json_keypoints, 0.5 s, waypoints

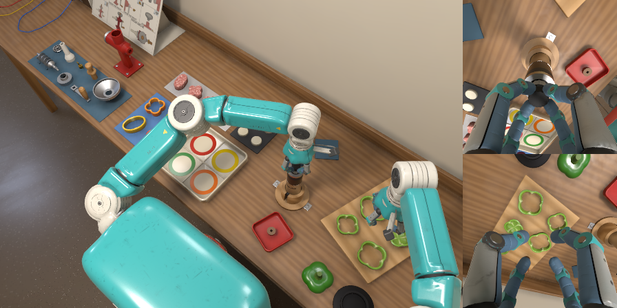R 451 -307 244, 0 0 -100, 49 87 0, 40, tips 0 -27 124, 27 0 123, 0 26 124, -27 0 124. L 465 -43 196, 0 0 -100, -34 -94 0, 19, tips 0 14 122, 16 0 123, 0 -18 123, -16 0 122. Base. Camera -22 -284 1166, 36 37 -86, 64 -77 -6
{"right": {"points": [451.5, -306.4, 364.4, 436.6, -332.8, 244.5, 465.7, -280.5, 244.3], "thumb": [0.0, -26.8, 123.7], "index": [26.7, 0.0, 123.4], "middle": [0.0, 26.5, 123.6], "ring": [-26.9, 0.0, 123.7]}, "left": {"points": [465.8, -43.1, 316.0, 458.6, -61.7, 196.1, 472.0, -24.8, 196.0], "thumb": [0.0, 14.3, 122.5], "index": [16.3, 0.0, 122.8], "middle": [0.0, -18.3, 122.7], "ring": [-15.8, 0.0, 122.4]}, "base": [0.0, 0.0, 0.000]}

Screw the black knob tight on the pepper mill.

{"right": {"points": [451.3, -306.4, 364.5, 436.3, -333.0, 244.6, 465.6, -280.3, 244.4], "thumb": [0.0, -26.0, 123.7], "index": [26.3, 0.0, 123.3], "middle": [0.0, 26.6, 123.6], "ring": [-27.1, 0.0, 123.6]}, "left": {"points": [465.5, -43.1, 316.4, 455.7, -51.2, 196.4, 473.5, -35.0, 196.3], "thumb": [0.0, -3.7, 111.5], "index": [-11.6, -2.0, 104.8], "middle": [0.0, 10.7, 104.6], "ring": [10.7, -2.0, 106.2]}}
